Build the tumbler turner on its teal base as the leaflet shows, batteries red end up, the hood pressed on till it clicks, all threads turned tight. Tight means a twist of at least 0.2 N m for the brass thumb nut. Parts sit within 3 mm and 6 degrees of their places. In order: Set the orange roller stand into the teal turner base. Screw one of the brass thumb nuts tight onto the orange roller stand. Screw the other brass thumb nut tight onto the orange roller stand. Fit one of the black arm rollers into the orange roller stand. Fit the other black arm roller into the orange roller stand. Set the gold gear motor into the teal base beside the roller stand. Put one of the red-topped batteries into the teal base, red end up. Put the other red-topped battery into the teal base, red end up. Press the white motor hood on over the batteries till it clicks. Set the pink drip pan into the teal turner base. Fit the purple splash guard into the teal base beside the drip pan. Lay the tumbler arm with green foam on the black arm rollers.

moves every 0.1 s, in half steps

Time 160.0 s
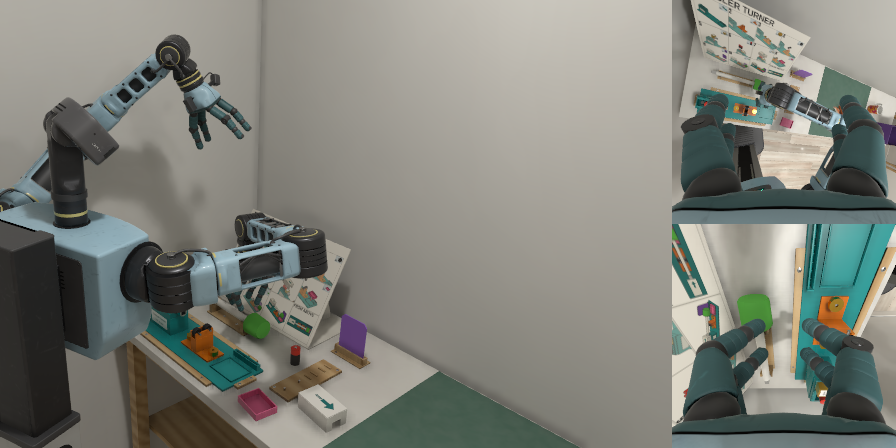C520 R454688610493600507431500428037t519473631i519527631m481527631r481473631e491619541 L435577612547587516581464453111t519566631i519434631m481434631r481566631e353580604

R626516449505500504500e544516405
R625520450505500506500e536520409
R621532452e526518421
R611542455
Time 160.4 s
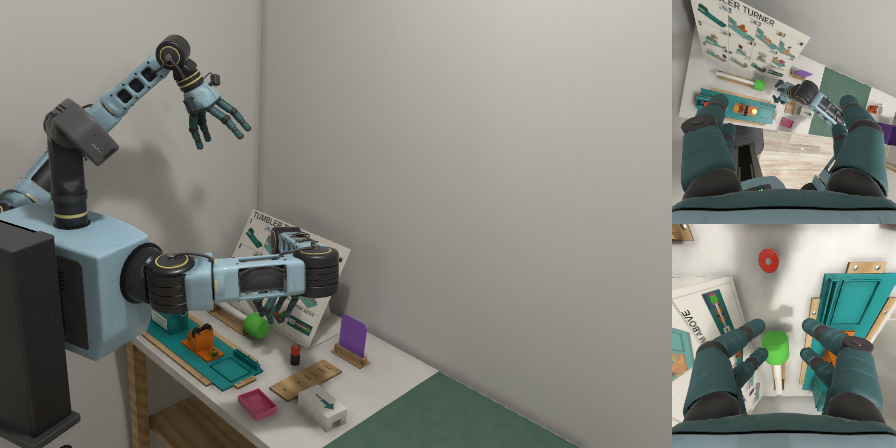C520 R474692602489599510431500428037t519473631i519527631m481527631r481473631e498622525 L436577612547587516581464453111t519566631i519434631m481434631r481566631e353581604

R585554465
R558556474
R531544486
R511528493
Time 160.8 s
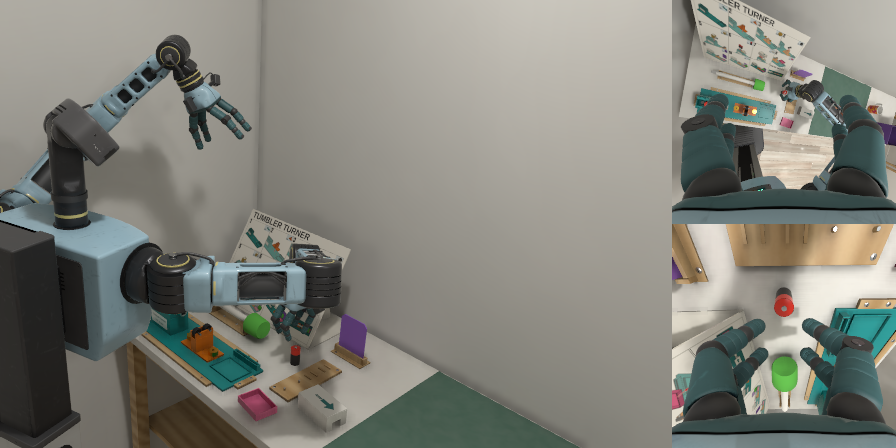C520 R484699599489599509431499428037t519473631i519527631m481527631r481473631e499625520 L436577612547587516581464453111t519566631i519434631m481434631r481566631e353581604

hold
hold
R498500499
hold
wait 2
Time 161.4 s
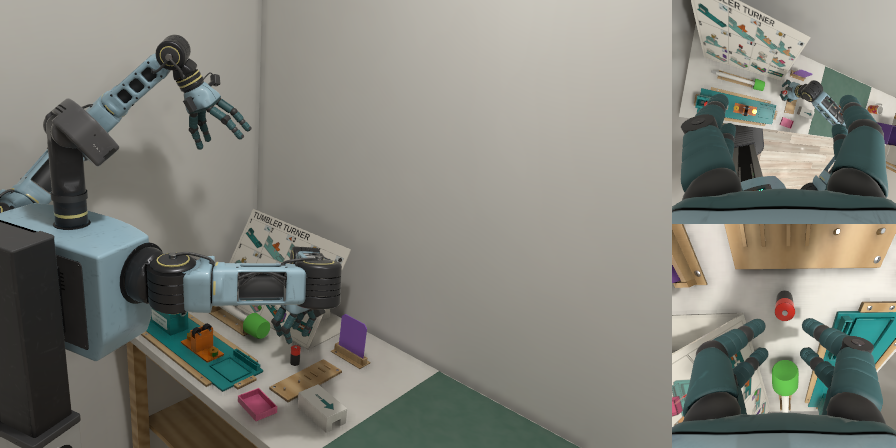C520 R485701598490599509431500428037t519473631i519527631m481527631r481473631e499626520 L435577612547587516581464453111t519566631i519434631m481434631r481566631e353581604

hold
R496498499
R494498501
hold
hold
R496498499
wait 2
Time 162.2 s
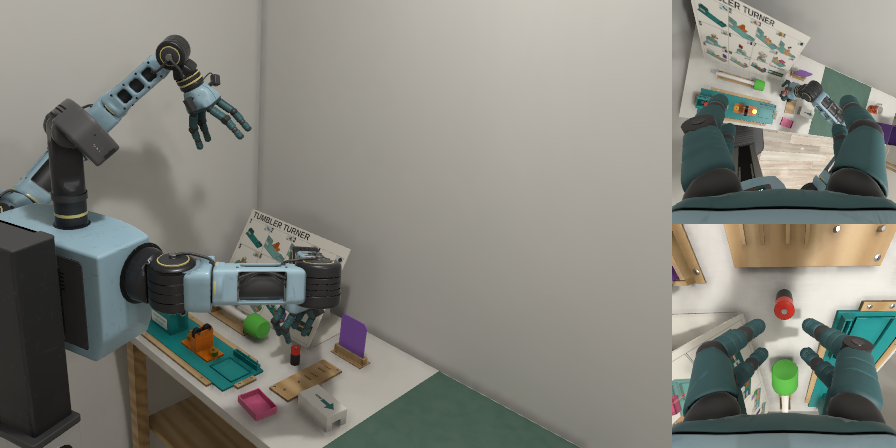C520 R484701599490599509431500428037t519473631i519527631m481527631r481473631e499626520 L435577612547587516581464453111t519566631i519434631m481434631r481566631e353581604

hold
R497516498
R497534498501500498500
R497548498
R497550498
